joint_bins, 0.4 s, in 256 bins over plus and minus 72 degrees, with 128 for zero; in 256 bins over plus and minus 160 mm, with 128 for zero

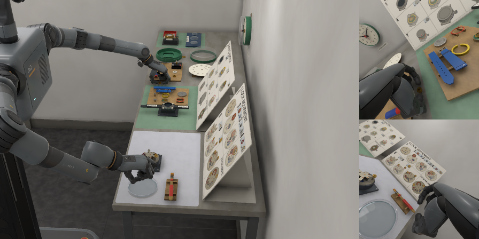R joints 75 86 -121 120 -32 -30 128, 520 -212 112, 29 9 -95, 91 29 31, 11, tips 17 27 107, 26 66 109, 6 43 75, -13 40 66. L joints 11 67 -21 56 93 -35 -25, 497 683 -1, 1 -1 -100, -99 -15 -1, 11, tips 17 -27 108, 26 -65 109, 6 -43 74, -13 -40 66. Torso joints 761. Base. Camera 684 -1330 1092, -3 84 -55, 100 5 1

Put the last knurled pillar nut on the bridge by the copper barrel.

128 128 128 128 128 128 128 30 128 128 128 128 128 128 128 128 128 128 128 128 128 128 128 128 128 128 128 10 128 124 128 128 133 128 128 128 128 128 128 128 128 128 128 128
